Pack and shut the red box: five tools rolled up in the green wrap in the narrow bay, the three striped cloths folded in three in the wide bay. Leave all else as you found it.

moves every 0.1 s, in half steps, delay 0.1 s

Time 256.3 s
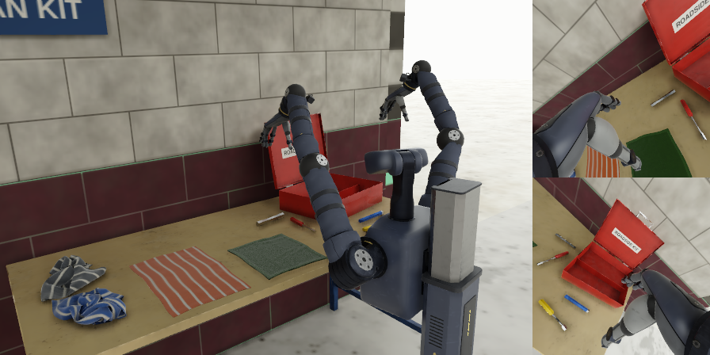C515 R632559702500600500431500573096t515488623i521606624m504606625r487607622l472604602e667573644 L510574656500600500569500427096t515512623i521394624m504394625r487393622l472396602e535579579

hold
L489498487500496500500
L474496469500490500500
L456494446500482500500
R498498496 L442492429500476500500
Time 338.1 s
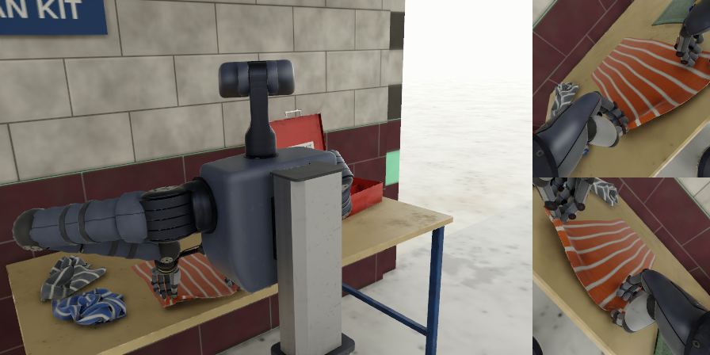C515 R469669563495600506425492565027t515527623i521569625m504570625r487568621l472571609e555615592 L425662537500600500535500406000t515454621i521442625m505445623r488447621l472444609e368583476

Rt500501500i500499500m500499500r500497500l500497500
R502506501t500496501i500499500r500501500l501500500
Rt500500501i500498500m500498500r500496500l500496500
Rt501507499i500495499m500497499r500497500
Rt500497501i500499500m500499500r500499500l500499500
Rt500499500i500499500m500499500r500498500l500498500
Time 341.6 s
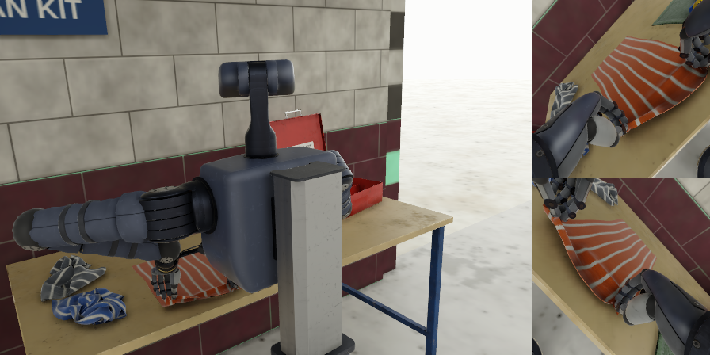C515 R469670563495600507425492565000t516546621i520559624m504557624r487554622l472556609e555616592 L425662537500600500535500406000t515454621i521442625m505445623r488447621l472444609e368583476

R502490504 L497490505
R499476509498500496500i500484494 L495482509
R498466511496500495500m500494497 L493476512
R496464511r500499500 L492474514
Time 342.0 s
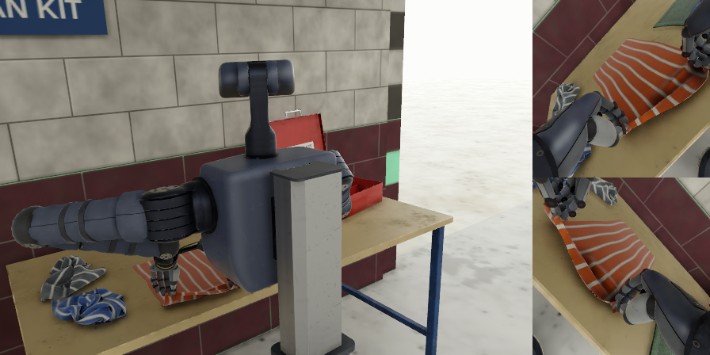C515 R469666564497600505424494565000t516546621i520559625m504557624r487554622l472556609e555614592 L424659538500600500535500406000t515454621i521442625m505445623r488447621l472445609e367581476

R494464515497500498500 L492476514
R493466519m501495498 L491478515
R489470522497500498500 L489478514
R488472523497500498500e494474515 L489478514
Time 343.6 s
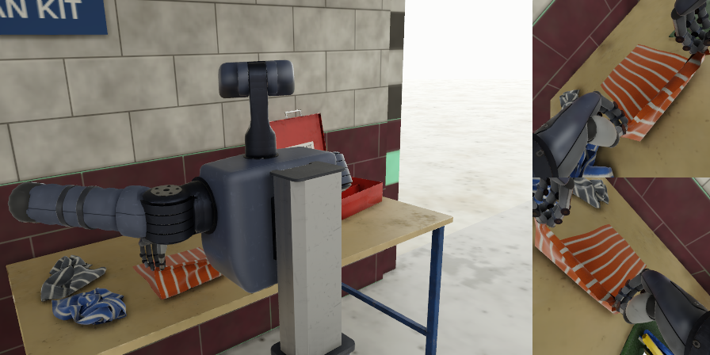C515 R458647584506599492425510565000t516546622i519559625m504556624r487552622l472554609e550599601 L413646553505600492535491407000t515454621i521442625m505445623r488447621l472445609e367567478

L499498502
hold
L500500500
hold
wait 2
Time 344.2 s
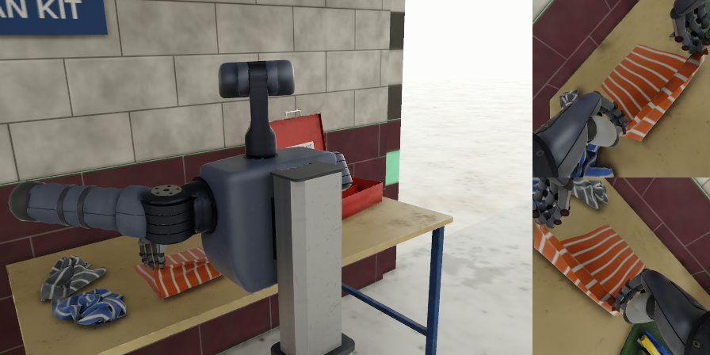C515 R457647585506600492425510565000t516546622i519559625m504556624r487552622l472554609e549598602 L413646554506600492535490407000t515454621i521442625m505445623r488447621l472445609e367567478

R496504507497500498500 L496504507497500498500
R492510514493500496500 L490508517493500496500
R489514522491500492500 L485510526491500495500e505492519
R487516525489500491500 L482512531489500491500e508490526
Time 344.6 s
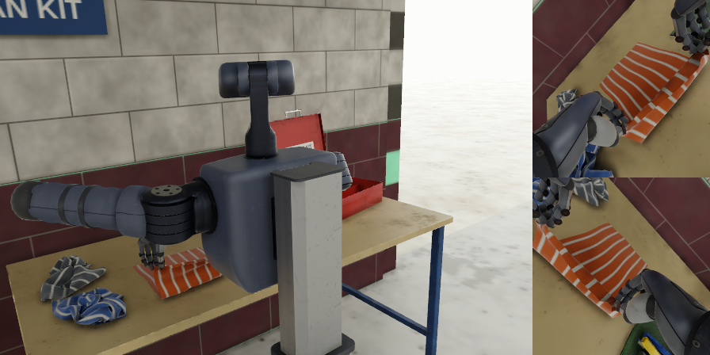C515 R456648587508599489425514565000t516546622i519559625m504556624r487552622l472554609e549598602 L412647556508599489535487407000t515454621i521442625m505445623r488447621l472445609e368567480

R486516524488500493500 L482512534489500491500
R487516525490500494500 L483512532489500491500
R487518525491500492500t503522489 L483512529489500491500
R486518524489500491500 L482514531488500493500
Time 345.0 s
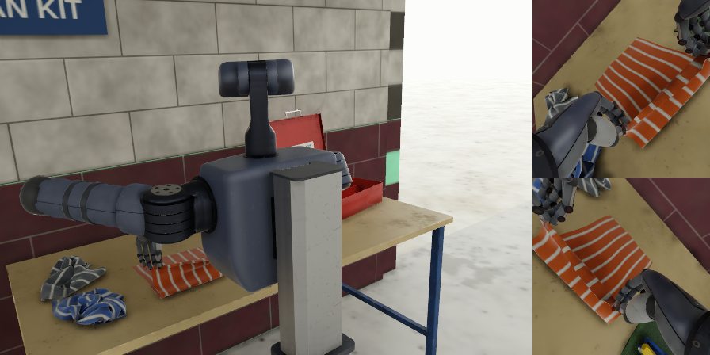C515 R454652592514597480426523563000t516546622i519559625m504556624r487552622l472554609e546598602 L408650563514597480533476409000t515454621i521442625m505445623r488447621l472445609e370566486

R486518524488500493500 L483518529490500494500
R487520525490502494500i501481493 L484522528490500494500
R488522523491502492500m500493497 L485524526491500492500
R488522521491500492500t502522488r500499500 L485524526491500492500
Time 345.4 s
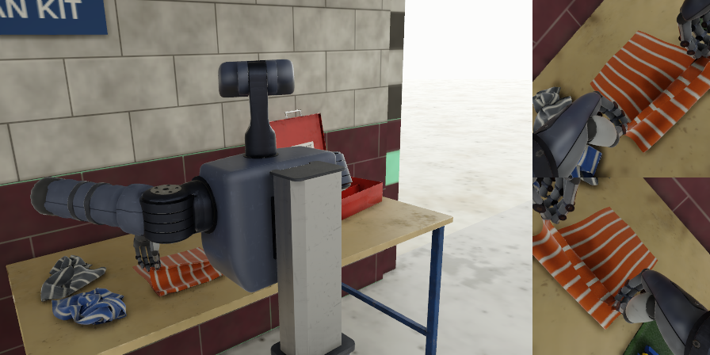C515 R451656597520594472428533561000t517546622i521559626m504555624r487552622l472554609e541599602 L405654569520594472532466411000t515454621i521442625m505445623r488447621l472445609e372568492

R488522521490500494500l500499500 L484524523491500495500
R489524519490500494500 L484526523491500495500i499516494
R490524517491500495500e475500499 L487528522491500495500
R490524517494500494500 L488528521493500496500
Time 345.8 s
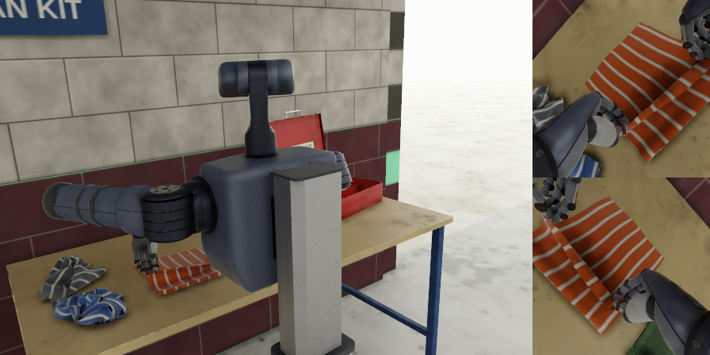C515 R449661601525590465430542558000t518546622i523558626m504553623r487551622l472553609e536601601 L402659574524591465530459414000t515454621i521442625m505445623r488447621l472445609e375573498

R491522515496500495500 L488526516495500497500t503483491m500505498r500501500
R494522510495500497500 L490524513497500498500t503484492l500501500
R496516507 L493518508497498498500
R497510505498500499500 L496512507m500505498
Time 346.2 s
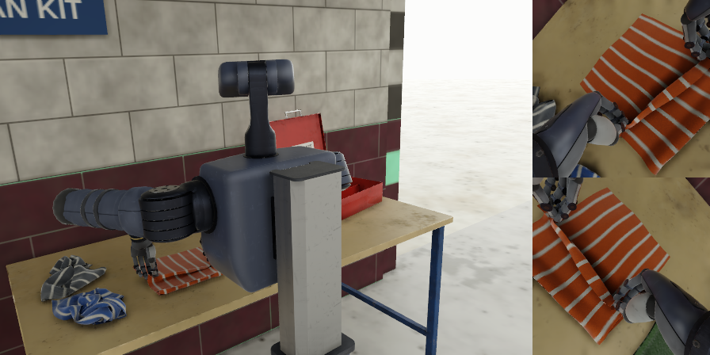C515 R447666604527588461431546556000t518546622i523558626m504553623r487551622l472553609e531601601 L399665577526588461528455416000t515448619i521443625m504445624r488447621l472445609e378579502

R499506502 Lt503484492i499516494
R500502500 Li499516493r500501500l501501500
Li499517493m501506497
Lt503484491
Li499516493m500505497
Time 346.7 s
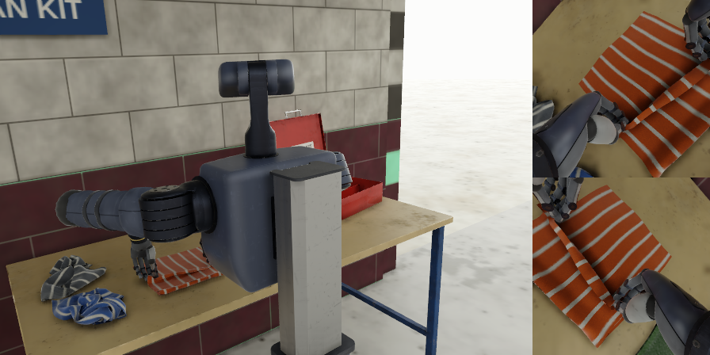C515 R447667604528588460432547556000t518546622i523558626m504553623r487551622l472553609e530602600 L399666578527588461529454416000t515448620i521443625m504446624r488448621l473446609e379580503

R498498503507500504500t500512493i498489495m501500499r500504500l500504500 L497500501505502503500t502494497i499510496m500501499r500496501l499496501e497490498
R495496504512500507500t498493500i498501498m500509501r500511500l498511501 L496500502512502507500t500513503i499497499m500492501r500492500l499493501
R495496504514500511500t498480503i499510500m500513502r500514500l499515500 L496498502513500510500t500527505i499489500m500487501r500483501l500486500
R497496505514500511500t498477503i499511500m500515502r500509500l501513500 L496498502513500510500i500488500m500488501r500487500l500490500
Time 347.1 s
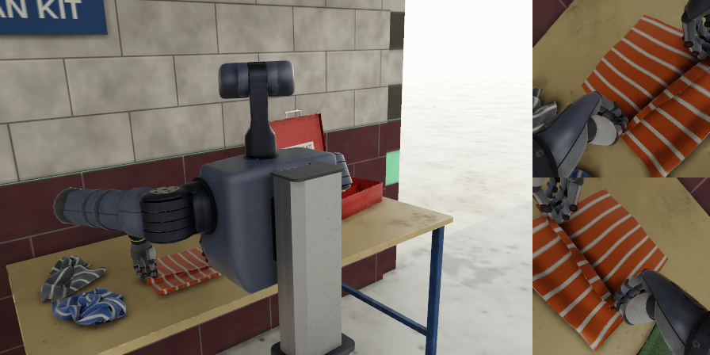C515 R446667605524591466430541558000t516543621i521559625m504559624r487559622l471561610e531602601 L398666579524591466530460413000t515454621i521442625m504441624r488442622l472441610e378578503

R497498505514498511500m500508501r500509500 L498498503515500509500t500516502i500491501m500492501r500491500l501493499
R495498504514498511500t500494500l501504500 L498500503515500509500l500494500
R495498504515500509500t500499500 L497500505514500511500
R495498504515500509500 L497500505514500511500l500497500
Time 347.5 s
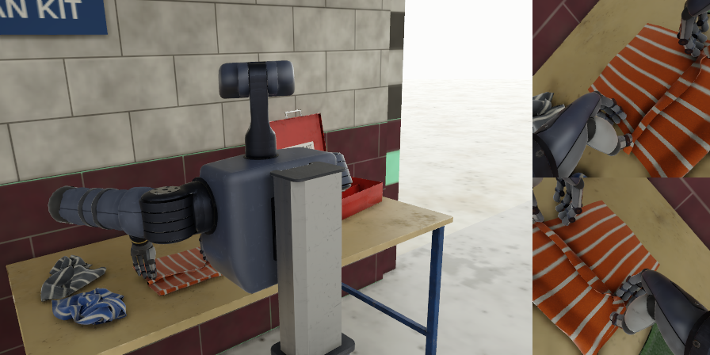C515 R445666607517596476427528562030t515524624i521569625m504569625r487569622l472571610e535603601 L397666580517596476532472410029t515475624i521431626m504431626r488430622l472430609e377577500

R497500505514500511500 L498500503514500508500
R497500505514500511500 L498502503514500508500e498496496
R497500505513500510500 L496502502514500511500
R496500502513500510500 L498500503513500510500
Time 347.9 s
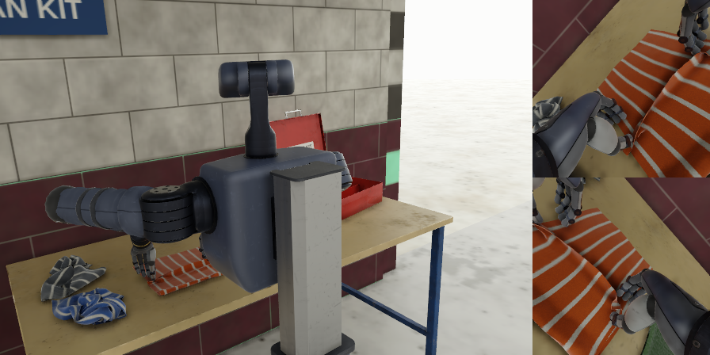C515 R443666608509599487425515564030t515524624i521570625m504569625r487570622l472571610e538603600 L397666581510599486534484407030t515476624i521431626m504431626r488430622l472428609e376576499

R499502502 L500502500509500505500
R499500502503500502500
L500500500
hold
